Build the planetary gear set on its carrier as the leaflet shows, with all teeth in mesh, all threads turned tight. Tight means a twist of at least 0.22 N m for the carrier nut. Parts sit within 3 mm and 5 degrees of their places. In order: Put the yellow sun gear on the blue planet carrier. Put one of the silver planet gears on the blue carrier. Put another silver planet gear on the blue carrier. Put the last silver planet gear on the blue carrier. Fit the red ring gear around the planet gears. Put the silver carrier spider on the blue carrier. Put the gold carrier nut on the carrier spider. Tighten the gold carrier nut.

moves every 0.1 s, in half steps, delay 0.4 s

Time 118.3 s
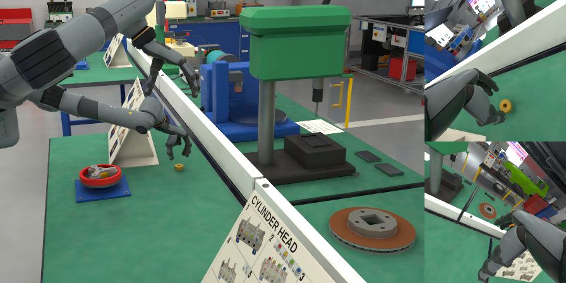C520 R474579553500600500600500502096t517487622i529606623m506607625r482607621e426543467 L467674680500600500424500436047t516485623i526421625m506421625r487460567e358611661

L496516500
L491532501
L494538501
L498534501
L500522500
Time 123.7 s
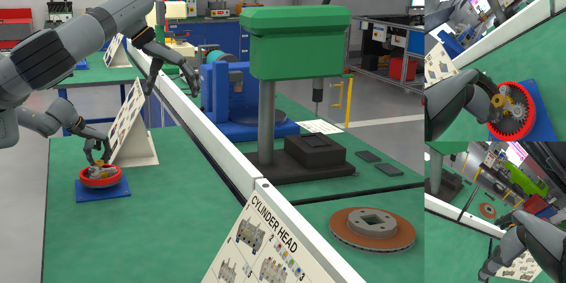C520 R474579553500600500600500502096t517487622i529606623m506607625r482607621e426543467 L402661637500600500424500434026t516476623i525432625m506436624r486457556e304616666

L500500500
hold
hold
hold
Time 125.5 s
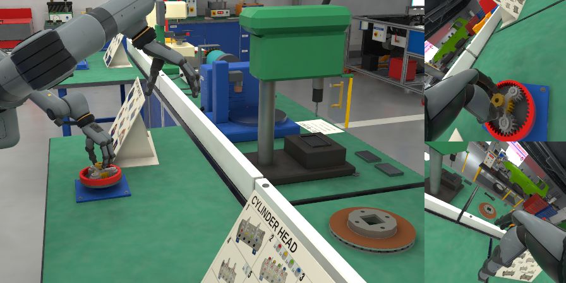C520 R474579553500600500600500502096t517487622i529606623m506607625r482607621e426543467 L403663638500600501413499550026t516475623i525432625m506435625r486457556e306581682

L495500503499602503500
L495500503501604502500
L495498503501570502500
hold
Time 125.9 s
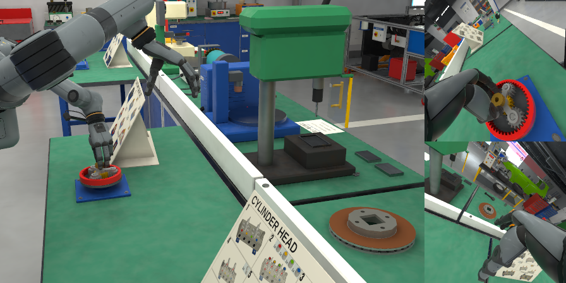C520 R474579553500600500600500502096t517487622i529606623m506607625r482607621e426543467 L403663638501600501448499586025t517474623i526430625m506434625r486457556e318577684

hold
L496500505501498502500t502488497i499509497m500507497
L497502502501486502500t501496499i500503499m500503499
L497502502501450502500t500501500i500499500m500499500
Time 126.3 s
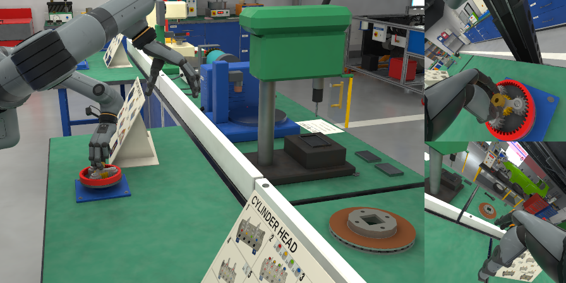C520 R475579553500600500600500502096t517487622i529606623m506607625r482607621e426543467 L403663637501600500521500598026t516474623i525431625m506434625r486457556e332583683

L497502502499412503500e433470509
L495502503498400501500t501501500i500498500m500498500
L495500503500402500500t501502500i500498500m500498500
L497500502500410500500t501505500i500495500m500496499r500501501
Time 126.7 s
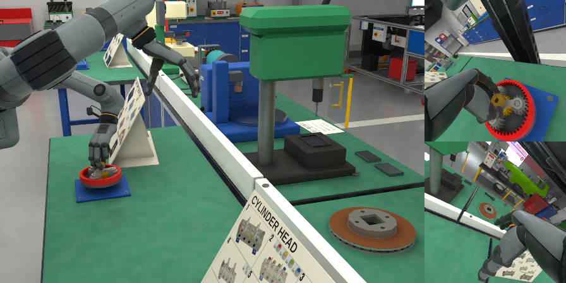C520 R474579553500600500600500502096t517487622i529606623m506607625r482607621e426543467 L403663637501600500518500598026t515475623i525431625m506434625r486457556e331583683

L499500498497420499500t500503500m500495499r500501505e439506492
L498500497496426498500m500496499e433546482
L498500497499424498500t500501501i500501500m500498500r500501505
L496500498499422498500t501500500m500501500r500501505
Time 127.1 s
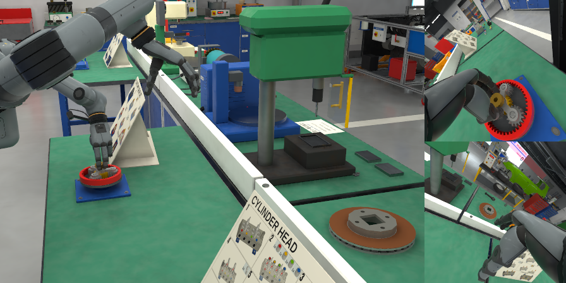C520 R474579554500600500600500503096t517487622i529606623m506607625r482607621e426543468 L402664638499600501451499587032t516477623i526428625m506430626r486457556e317577684

L499500498499418498500t501500500r500501505
L500502500500406500500r500501504
L501500502500394500500t500497500i500505500m500503500
L501498502502390499500t500496500i499506500m500505500
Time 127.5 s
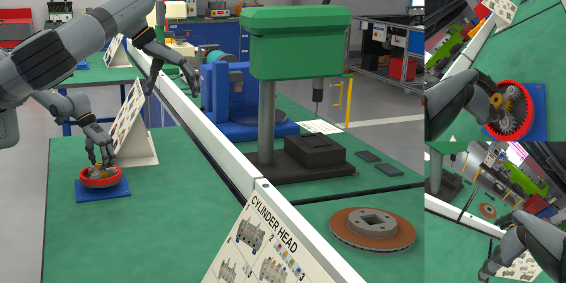C520 R474579554500600500600500502096t517487622i529606623m506607625r482607621e426544467 L402664638499600499414500552039t516480623i526424625m506425625r487458560e304583681

L501498502502410499500t500496500i499506500m500505500
L500500500502490499500t500496500i500502499m500505500
L499502498502570499500t500499500i500503499m500501500
L497502499502604499500t501493499i500505499m500502499r500500499
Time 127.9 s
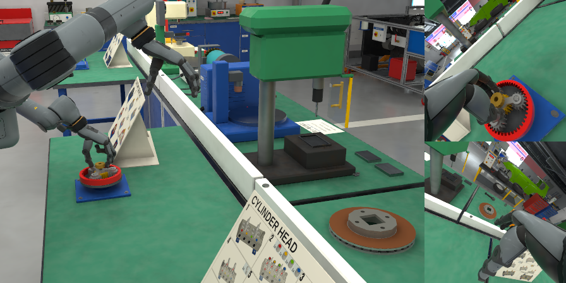C520 R474579553500600500600500502096t517487622i529606623m506607625r482607621e426543467 L402664638500600498403499477036t517479623i526427625m506427625r487459566e297603672

L497500499500608500500t501487497i499509498m500505498r500500497
L499498498500596500500t501484496i499511497m500507497
L499498498500582500500t501487496i499512497r500500497
L500498500500576500500t501486496i499513497m500508497r500500497
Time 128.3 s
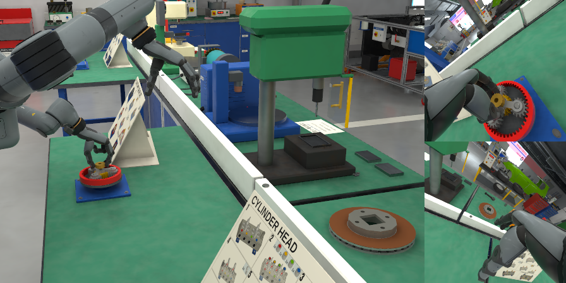C520 R474579553500600500600500502096t517487622i529606623m506607625r482607621e426543467 L402664638501600498409500458029t517476624i526430625m506432625r487459566e296608670

L498498501500576500500
L498498501500576500500m500507498r500500497
L498498501500580500500r500500497
L499498498501590502500
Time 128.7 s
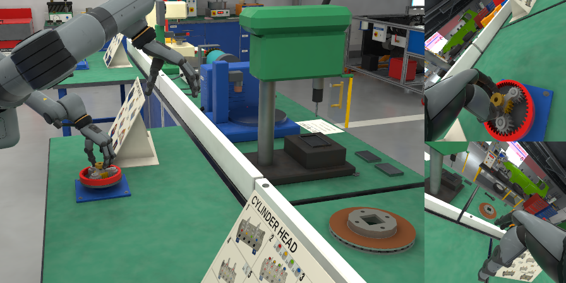C520 R474579554500600500600500502096t517487622i529606623m506607625r482607621e426544467 L402664638500600500408500538026t516474623i526430625m506432624r487459563e302587680

L499498498501600502500t501491498i499508498m500505498
L499498498499606503500t500498500i500502500m500501500r500500501
L499498498499582503500t500501500i500499500m500499500r500500502e570520493
L497498499501500502500i500498500m500498500
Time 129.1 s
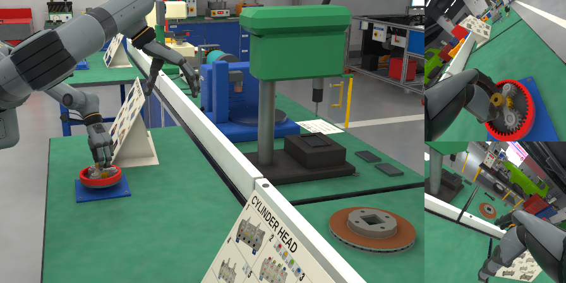C520 R474579553500600500600500502096t517487622i529606623m506607625r482607621e426543467 L403664638500600500444500583026t516474623i526430625m506433624r487459560e314579684

L496498500500424500500t500501500i500498500m500498500
L494498501500398500500t500502500i500497500m500497500
L495498503500400500500t501503500i500497500m500497500e428468501
L498500501499408498500t500502500
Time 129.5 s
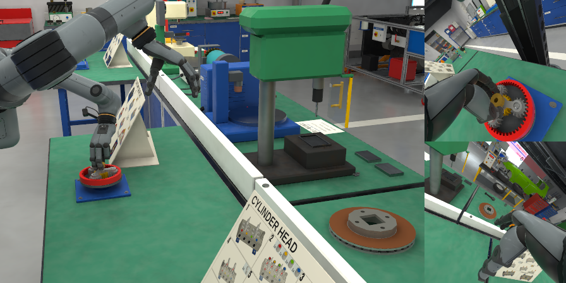C520 R474579554500600500600500502096t517487622i529606623m506607625r482607621e426543467 L403664637500600500507500600028t516475623i526430625m506432624r487459559e329585683

L502500499496416498500m500500499e433510489
L501498495496420498500m500501499e429546479
L498498497499420498500r500500501
L496498498499418498500t501501500m500499501r500500503
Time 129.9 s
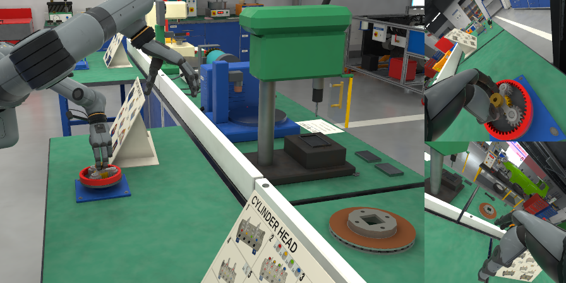C520 R474579554500600500600500503096t517487622i529606623m506607625r482607621e426543467 L402664638499600501458499591033t516477623i526427625m506428625r487459561e316579684

L500498496500412496500i500501500r500500505
L503498498501400497500
L503498501501392497500t500496500m500505500r500500503
L501498502501388497500r500500502
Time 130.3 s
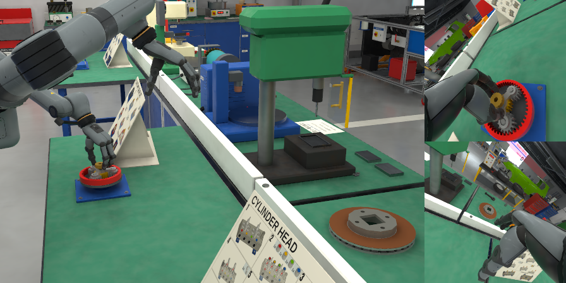C520 R474579554500600500600500502096t517487622i529606623m506607625r482607621e426543467 L402664638498600499409499541036t516479623i526426625m506428624r487459561e302586680

L500496500501412497500t500496500m500506500
L501496497501458497500t500496500m500504500
L502498499502488499500t500499500i500502500m500501500
Lt501494499i500505499m500502499r500500498
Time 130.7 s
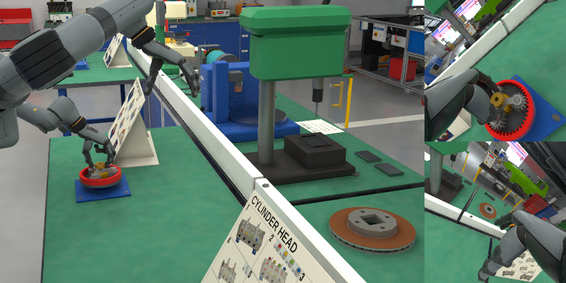C520 R474579553500600500600500502096t517487622i529606623m506607625r482607621e426543467 L402664638500600498405499470036t517479623i526427625m506427625r487459566e296608669

Lt501489498i499507499m500504498r500500497
L503500501500526500500t501494499i500503499m500502499
L502500499500570500500t501492498i500504499m500502499r500500497e472426551
L502500499501598497500t501490498i500505499m500503499r500500497
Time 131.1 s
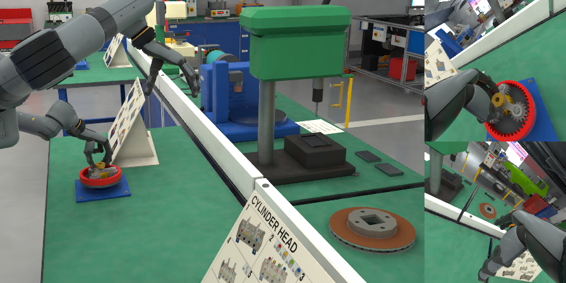C520 R474579553500600500600500502096t517487622i529606623m506607625r482607621e426543467 L402664638501600499424500435030t516476624i526427625m506433625r487460567e299620661

L501500497499608498500t501489497m500504499
L501498497499604498500t501488497i499507499m500505499r500500497
L502498496499590498500t501487497i499508498m500506498
L501498497499580498500t502486496i499509498m500507497r500500497
